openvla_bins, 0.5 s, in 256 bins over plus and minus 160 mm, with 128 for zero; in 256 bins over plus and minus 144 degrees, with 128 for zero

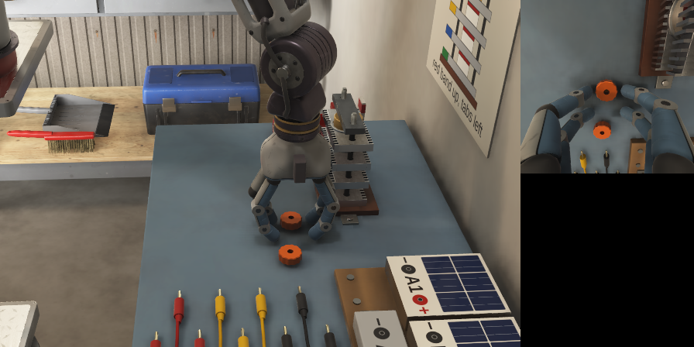R 47 71 992, 0 84 54, 100 -4 6, 40, tips 19 -28 146, 18 28 146, -18 28 146, -18 -28 146. Camera 1455, 1 -84 -54

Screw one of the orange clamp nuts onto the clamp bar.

128 129 129 128 128 128 61 128 132 128 128 123 128 128 123 128 128 131 128
